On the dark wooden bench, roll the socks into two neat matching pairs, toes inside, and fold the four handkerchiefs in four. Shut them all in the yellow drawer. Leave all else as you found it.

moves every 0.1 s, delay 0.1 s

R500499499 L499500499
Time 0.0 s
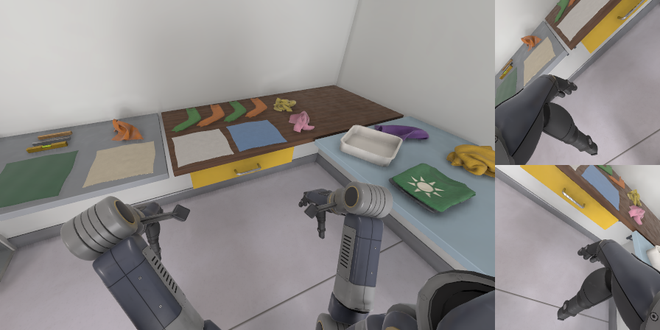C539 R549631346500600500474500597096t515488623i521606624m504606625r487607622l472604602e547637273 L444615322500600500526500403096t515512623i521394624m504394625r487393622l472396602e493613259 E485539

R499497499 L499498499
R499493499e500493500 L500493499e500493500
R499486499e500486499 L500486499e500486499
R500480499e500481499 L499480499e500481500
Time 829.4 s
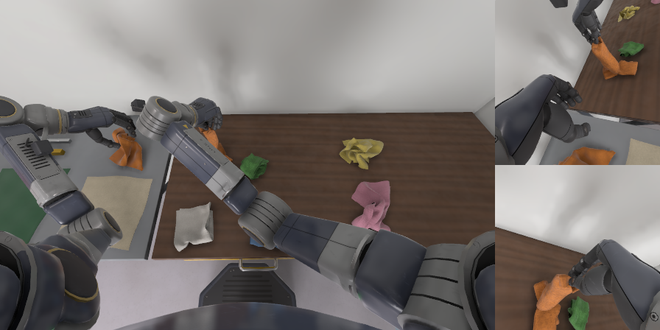C558 R470616361510597522540476588000t515540625i522551626m508551625r487547622l472549609e511605282 L409617348520597515424525440040t515481625i521426626m504425625r488425622l472423609e415615277 E500557

R502496500
hold
hold
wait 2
R502497500
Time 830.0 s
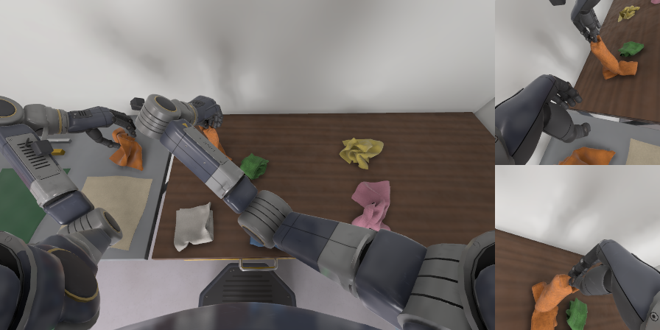C558 R470615362511597522540476588000t515540625i522551626m508551625r487547622l472549609e511604282 L409617348520597515424525440040t515481625i521426626m504425625r488425622l472423609e415615277 E500557

R503494501501500500500
R503492501502500500500
R503491501
R503490502501501500500
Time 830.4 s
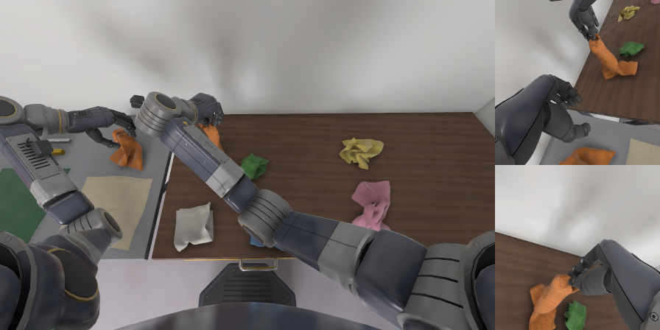C558 R471612363511597524540474588000t515540625i522551626m508551625r487547622l472549609e511604283 L409617348520597515424525440040t515481625i521426626m504425625r488425622l472423609e415615277 E500557

R503489502502501499500
R504487502
R505486502502500499500
R505485502503500499500
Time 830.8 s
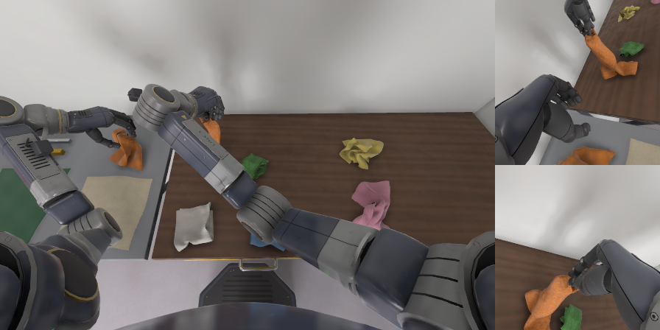C558 R472607364512596526540471587000t515540625i522551626m508551625r487547622l472549609e510602284 L409617348520597515424525440040t515481625i521426626m504425625r488425622l472423609e415615277 E500557

R505484501503500499500
R505482501503501499500
R506481501503501499500
R506481500503501499500
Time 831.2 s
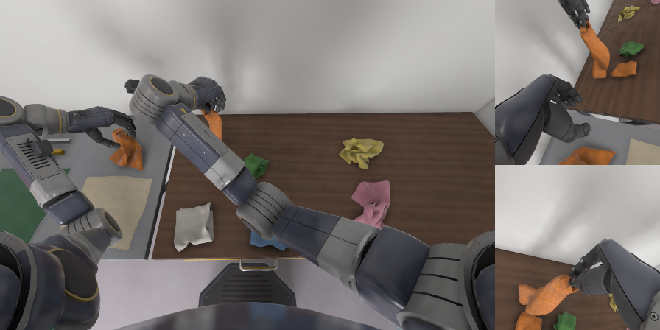C558 R474599365514594530541467585000t515540625i522551626m508551625r487547622l472549609e510600286 L409617348520597515424525440040t515481625i521426626m504425625r488425622l472423609e415615277 E500557

R506482498
R507481498502501499500
R507481498502501499500
R507483497502502499500
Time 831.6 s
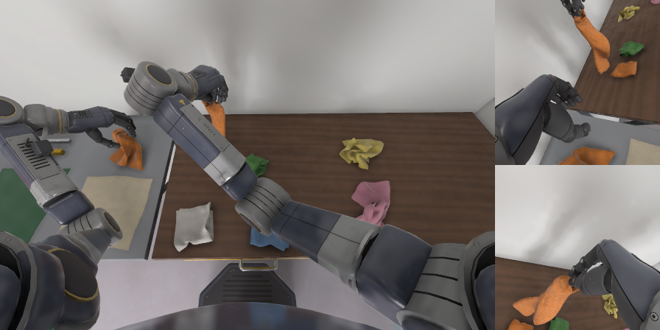C558 R476591365516593532541464584000t515540625i522551626m508551625r487547622l472549609e509598287 L409617348520597515424525440040t515481625i521426626m504425625r488425622l472423609e415615277 E500557

R507484497
R506485497502501500500
R506486497502501499500
R506487497
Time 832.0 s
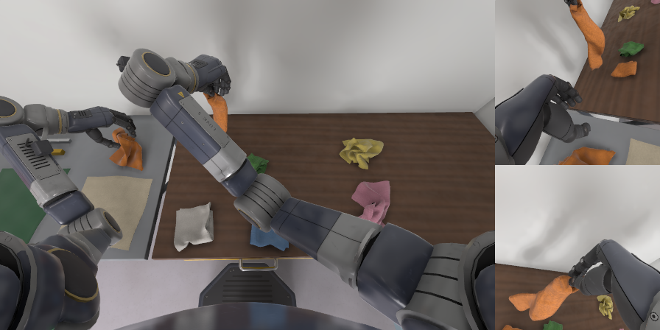C558 R479585364517592535542461582000t515540625i522551626m508551625r487547622l472549609e509597288 L409617348520597515424525440040t515481625i521426626m504425625r488425622l472423609e415615277 E500557

R505489496501501500500
R505491496501501500500
R504491497501501499500
R504491497
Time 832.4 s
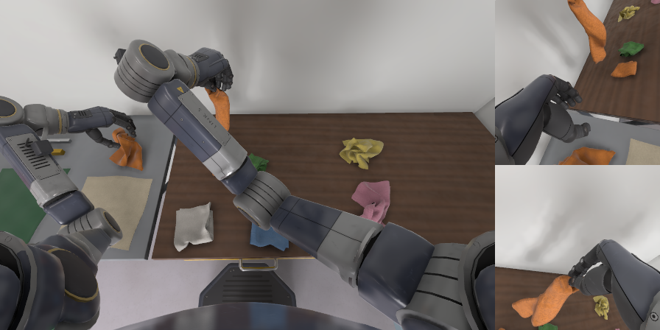C558 R480581363519592535543460581000t515540625i522551626m508551625r487547622l472549609e509595289 L409617348520597515424525440040t515481625i521426626m504425625r488425622l472423609e415615277 E500557

R503493497501501500500
R503496497
hold
hold
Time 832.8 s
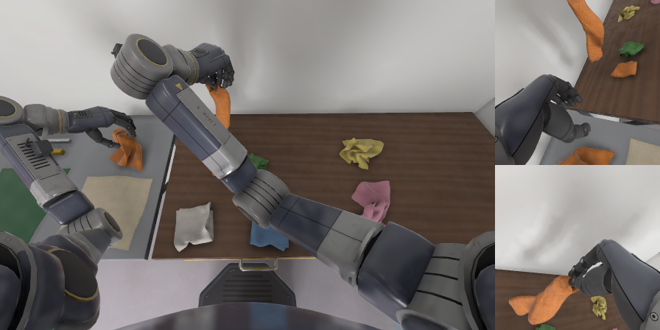C558 R481579363519591536544459580000t515540625i522551626m508551625r487547622l472549609e508595289 L409617348520597515424525440040t515481625i521426626m504425625r488425622l472423609e415615277 E500557

hold
hold
hold
hold
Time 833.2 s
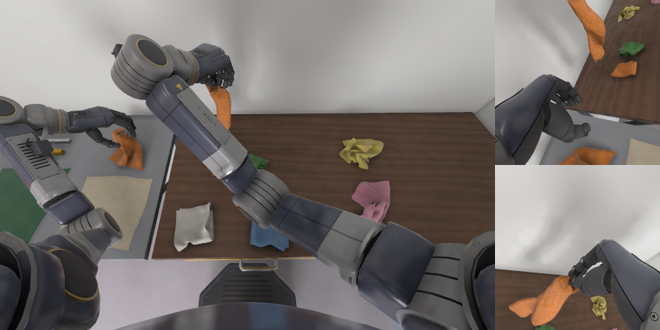C558 R481579363519591536544459580000t515540625i522551626m508551625r487547622l472549609e508595289 L409617348520597515424525440040t515481625i521426626m504425625r488425622l472423609e415615277 E500557

hold
hold
hold
hold
